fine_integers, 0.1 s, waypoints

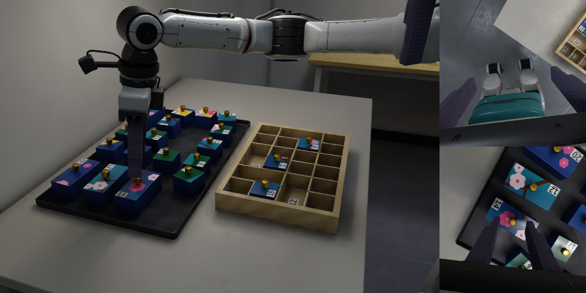R 570 -465 91, 11 -4 -99, -34 -94 0, 44. L 301 -53 362, 0 0 -100, 0 -100 0, 128. Base. Camera 670 203 484, -33 -81 -48, -92 38 -1
56992,-46503,9083,30693,-5341,1870,4362,30062,-5290,36229,31396,31,7,12800,0,0,0

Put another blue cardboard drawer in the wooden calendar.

56909,-46612,6444,30669,-5444,1798,3162,30070,-5293,36224,31397,31,5,12800,-29,-1,-3
